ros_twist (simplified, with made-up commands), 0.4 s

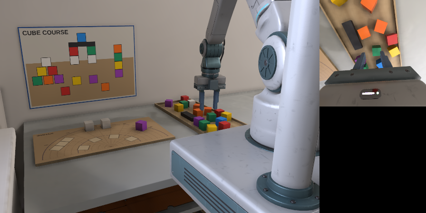R 550 -152 65, 1 0 -100, -23 -97 0, 44. Base. Camera -318 469 382, 87 -41 -29, -43 -90 -1

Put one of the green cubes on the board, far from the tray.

twist: {linear: {x: -0.009, y: -0.024, z: -0.006}, angular: {x: 0.00, y: 0.01, z: -0.01}}
gripper: {position: 0.044}
cmd_vel: {linear: {x: 0.000, y: 0.000}, angular: {z: 0.000}}
